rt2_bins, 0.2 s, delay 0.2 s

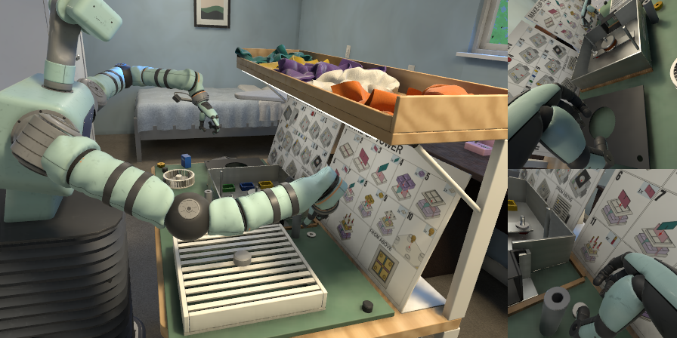R 681 -239 53, -20 35 -92, 86 50 0, 21, tips 14 16 91, 14 63 92, 6 37 63. L 499 285 146, 1 0 -100, -64 77 0, 19, tips 14 -17 90, 14 -61 92, 5 -36 62. Base. Camera 296 -978 521, 27 89 -37, 96 -27 4

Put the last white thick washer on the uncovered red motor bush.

0 128 128 115 128 128 128 188 128 128 128 128 128 128 128 128 128 128 128 128 128 128 128 194 128 128 128 128 128 128 128 128 128 128 128 128
